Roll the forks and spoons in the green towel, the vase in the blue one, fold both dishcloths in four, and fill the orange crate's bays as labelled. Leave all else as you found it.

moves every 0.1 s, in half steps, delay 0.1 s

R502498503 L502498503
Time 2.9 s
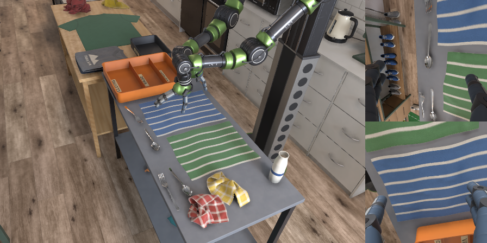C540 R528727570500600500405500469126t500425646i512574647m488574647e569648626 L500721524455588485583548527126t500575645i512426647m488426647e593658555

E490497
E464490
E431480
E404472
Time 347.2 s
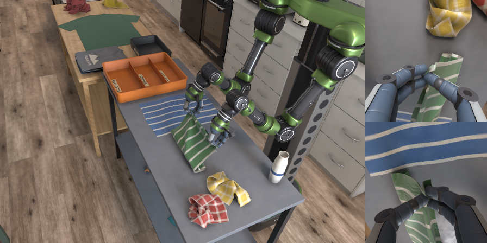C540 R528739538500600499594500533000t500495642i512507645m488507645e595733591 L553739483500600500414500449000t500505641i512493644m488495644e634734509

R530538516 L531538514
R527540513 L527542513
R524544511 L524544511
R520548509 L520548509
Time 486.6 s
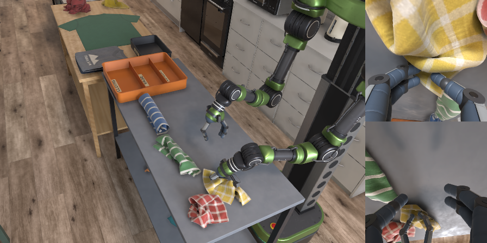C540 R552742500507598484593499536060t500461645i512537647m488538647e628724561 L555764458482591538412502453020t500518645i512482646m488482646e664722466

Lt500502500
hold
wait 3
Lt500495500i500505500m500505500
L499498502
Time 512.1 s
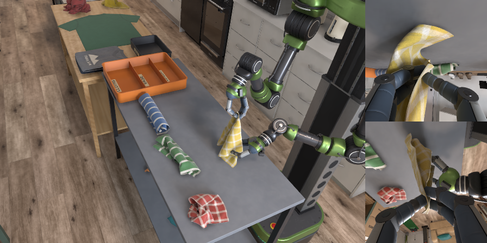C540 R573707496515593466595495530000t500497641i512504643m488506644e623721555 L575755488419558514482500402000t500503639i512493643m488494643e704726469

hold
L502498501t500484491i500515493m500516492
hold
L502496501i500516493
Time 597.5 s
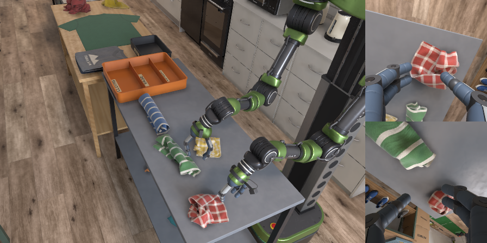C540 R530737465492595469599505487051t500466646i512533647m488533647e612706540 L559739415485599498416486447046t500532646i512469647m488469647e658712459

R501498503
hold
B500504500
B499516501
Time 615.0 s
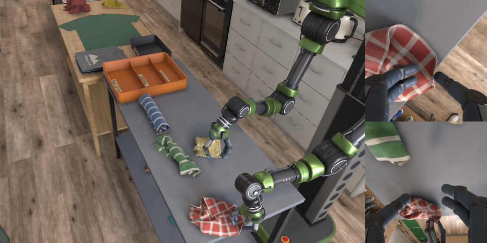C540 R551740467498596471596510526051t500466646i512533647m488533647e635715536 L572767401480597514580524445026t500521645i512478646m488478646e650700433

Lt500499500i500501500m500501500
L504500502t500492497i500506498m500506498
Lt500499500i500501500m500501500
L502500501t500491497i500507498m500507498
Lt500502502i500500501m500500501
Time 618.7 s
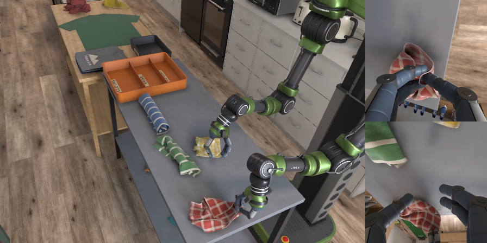C540 R553740469501595469596508527044t500470645i512530647m488530647e637716538 L571751408474595517534525409000t500503641i512494644m488495643e661709439

R510502516 L504464524491536509500
R510502516497498497500 L504464524491536509500
R510502518497498497500 L504464524491536509500t500481488
R510502518496498494500 L504464526491536509500
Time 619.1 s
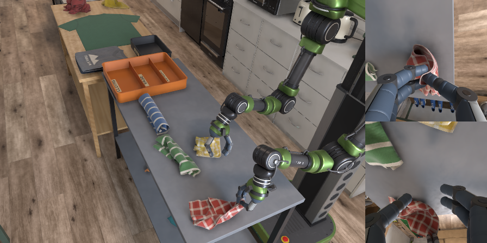C540 R554741472505594468596505529046t500468646i512531646m488531647e638716540 L572744412473595518512521403000t500503641i512494644m488495643e665711442

R508502517496498494500 L504464526491536509500
R508502517 L504464526492536507500
R509502515497498497500 L504464524491536509500
R510502518495498496500 L506462525491536509500
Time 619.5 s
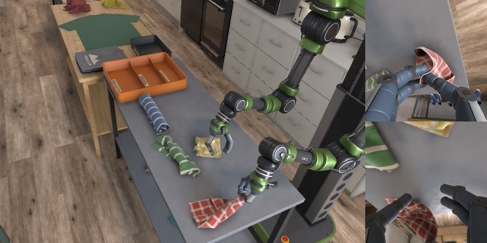C540 R555741475508594466595503530047t500468646i512531647m488531647e639717541 L572738417472594519489516402000t500503641i512495644m488495643e669712444

R510502518495496496500t500503500i500497500m500497500 L508460526492536507500
R509504519495496496500t500508498i500494499m500494499 L509456528494534508500
R508504521495498496500t500503500i500497500m500497500 L511452529494534508500
R507504523495498496500t500510498i500492499m500492499 L514450531497534507500
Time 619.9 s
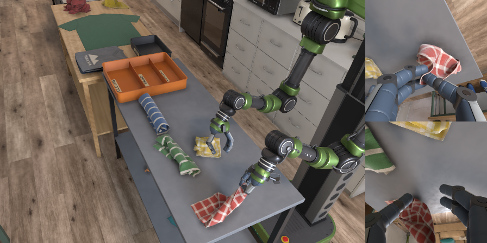C540 R557742478511592463595501532041t500471645i512529646m488529647e640717543 L573731421472594520467510406000t500503641i512495644m488495643e671713445

R507502523495498496500t500498501i500501500m500501500 L516448532497534507500
R505502522494498495500 L518446533497534507500
R504504524494498495500 L517444534495534506500
R506504525494498495500 L517444534496534505500
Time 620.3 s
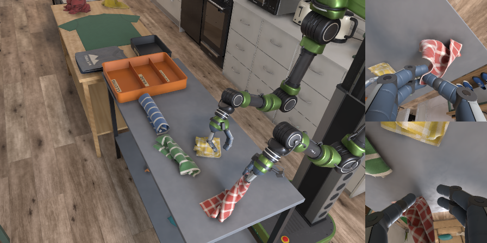C540 R558743482514591461594499533036t500473645i512526646m488526646e641718545 L575722427472593524448506415000t500503641i512495644m488495643e672714445

R506504525494498495500 L515444533497534505500
R506504525494498495500 L516446532497534505500
R504504524496498494500 L516446532497534507500
R507504523496498494500 L518446533497534507500
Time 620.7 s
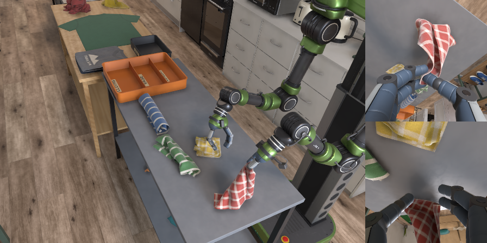C540 R559744486518589457594498534040t500471646i512528646m488528646e643718547 L578713433474593527431502428000t500503640i512495644m488495643e671713445

R506502520495498496500 L516448532497532507500
R506502516 L512464523498524504500
L508482512
hold
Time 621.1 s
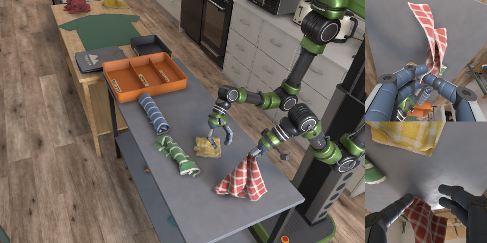C540 R559744490521587455594496535040t500471646i512528646m488528646e643718548 L580704438476592529419497442000t500503640i512495644m488495643e669713445

hold
hold
hold
hold
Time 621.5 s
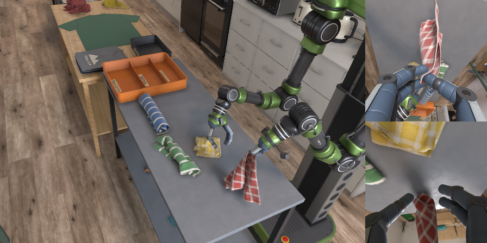C540 R559745490521587455594496535040t500471646i512528646m488528646e644718548 L581703439476592530417497444000t500503640i512495644m488495643e669713445

hold
hold
hold
hold
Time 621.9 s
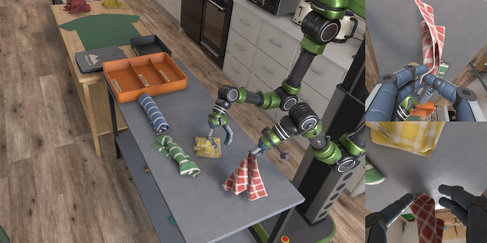C540 R559745490521587455594496535040t500471646i512528646m488528646e644718548 L581704439476592530418497444000t500503640i512495644m488495643e669713445

hold
hold
hold
hold
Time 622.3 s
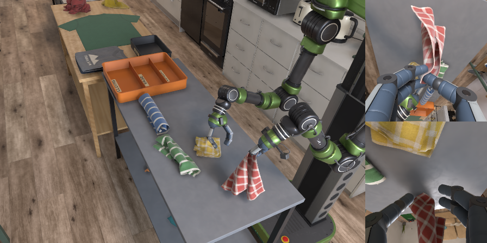C540 R559745490521587455594496535040t500471646i512528646m488528646e644718548 L581704439476592530418497444000t500503640i512495644m488495643e669713445

hold
hold
hold
hold
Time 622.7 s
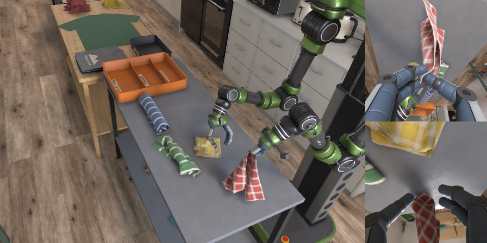C540 R559745490521587455594496535040t500471646i512528646m488528646e644718548 L581704439476592530418497444000t500503640i512495644m488495643e669713445

hold
hold
hold
hold
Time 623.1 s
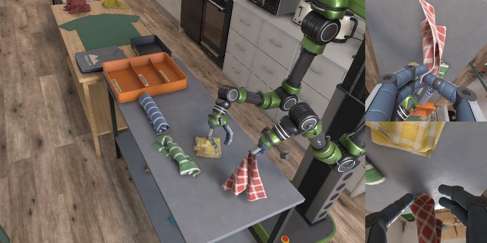C540 R559745490521587455594496535040t500471646i512528646m488528646e644718548 L581704439476592530418497444000t500503640i512495644m488495643e669713445

hold
hold
hold
hold
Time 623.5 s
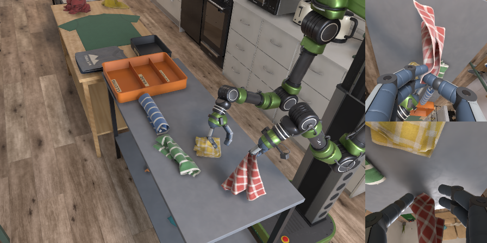C540 R559745490521587455594496535040t500471646i512528646m488528646e644718548 L581704439476592530418497444000t500503640i512495644m488495643e669713445

hold
hold
hold
hold
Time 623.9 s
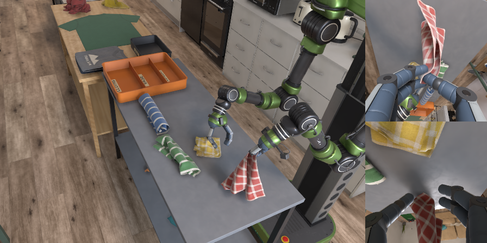C540 R559745490521587455594496535040t500471646i512528646m488528646e644718548 L581704439476592530418497444000t500503640i512495644m488495643e669713445

hold
hold
hold
hold
